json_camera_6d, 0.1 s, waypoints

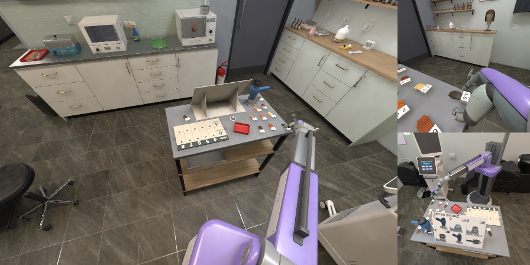R 628 -51 1028, -24 7 97, 92 -31 25, 24, tips 15 18 122, 15 77 123, 7 36 87, -9 31 78, -18 32 70. Base. Head 20 50. Camera 818, 0 -64 -77
{"arm": {"position": [0.628, -0.051, 1.028], "rotation": [-0.315, -0.949, -0.011, 0.917, -0.308, 0.254], "gripper": 0.024, "thumb": [0.015, 0.018, 0.122], "index": [0.015, 0.077, 0.123], "middle": [0.007, 0.036, 0.087], "ring": [-0.009, 0.031, 0.078], "little": [-0.018, 0.032, 0.070]}, "base": [0.000, 0.000, 0.000], "head": [0.348, 0.872]}

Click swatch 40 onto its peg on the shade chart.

{"arm": {"position": [0.640, -0.014, 0.996], "rotation": [-0.315, -0.949, -0.011, 0.917, -0.307, 0.256], "gripper": 0.024, "thumb": [0.016, 0.019, 0.122], "index": [0.015, 0.077, 0.123], "middle": [0.007, 0.036, 0.087], "ring": [-0.009, 0.031, 0.077], "little": [-0.017, 0.033, 0.070]}, "base": [0.000, -0.001, 0.000], "head": [0.339, 0.872]}
